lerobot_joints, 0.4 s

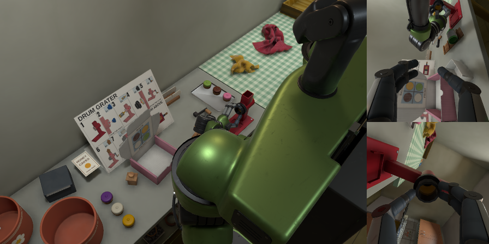R joints 1 2 73 -52 -99 78, 420 -450 121, 0 -100 0, 50 1 87, 45, tips 0 -33 145, 12 29 146, -12 29 146. L joints -45 -30 117 12 -47 1, 344 -69 169, 69 -70 -18, -29 -4 -96, 38, tips 0 28 146, 12 -27 146, -12 -27 147. Torso joints 716. Base. Camera -70 456 1232, 44 -46 -77, -72 -69 1
{"right_j1.pos": 0.8, "right_j2.pos": 2.2, "right_j3.pos": 73.2, "right_j4.pos": -51.6, "right_j5.pos": -98.9, "right_j6.pos": 77.7, "right_grip.pos": 35, "right_thumb_x.pos": 0.0, "right_thumb_y.pos": -32.6, "right_thumb_z.pos": 145.1, "right_index_x.pos": 11.5, "right_index_y.pos": 29.2, "right_index_z.pos": 146.2, "right_middle_x.pos": -11.5, "right_middle_y.pos": 28.8, "right_middle_z.pos": 146.1, "left_j1.pos": -44.9, "left_j2.pos": -30.2, "left_j3.pos": 117.0, "left_j4.pos": 12.4, "left_j5.pos": -47.2, "left_j6.pos": 1.2, "left_grip.pos": 30, "left_thumb_x.pos": 0.0, "left_thumb_y.pos": 28.2, "left_thumb_z.pos": 145.5, "left_index_x.pos": 11.5, "left_index_y.pos": -27.0, "left_index_z.pos": 146.4, "left_middle_x.pos": -11.5, "left_middle_y.pos": -26.9, "left_middle_z.pos": 146.5, "t1.pos": 715.6, "forward.pos": 0.0, "left.pos": 0.0, "turn_left.pos": 0.0}

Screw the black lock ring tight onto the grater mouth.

{"right_j1.pos": 1.4, "right_j2.pos": 2.1, "right_j3.pos": 73.4, "right_j4.pos": -51.6, "right_j5.pos": -98.5, "right_j6.pos": 77.4, "right_grip.pos": 20, "right_thumb_x.pos": 0.0, "right_thumb_y.pos": -2.2, "right_thumb_z.pos": 134.6, "right_index_x.pos": 11.5, "right_index_y.pos": 6.6, "right_index_z.pos": 139.5, "right_middle_x.pos": -11.5, "right_middle_y.pos": 5.6, "right_middle_z.pos": 139.4, "left_j1.pos": -45.0, "left_j2.pos": -30.2, "left_j3.pos": 117.0, "left_j4.pos": 12.3, "left_j5.pos": -47.1, "left_j6.pos": 1.3, "left_grip.pos": 30, "left_thumb_x.pos": 0.0, "left_thumb_y.pos": 27.7, "left_thumb_z.pos": 144.8, "left_index_x.pos": 11.5, "left_index_y.pos": -27.4, "left_index_z.pos": 146.4, "left_middle_x.pos": -11.5, "left_middle_y.pos": -27.0, "left_middle_z.pos": 146.2, "t1.pos": 715.7, "forward.pos": 0.0, "left.pos": 0.0, "turn_left.pos": 0.0}
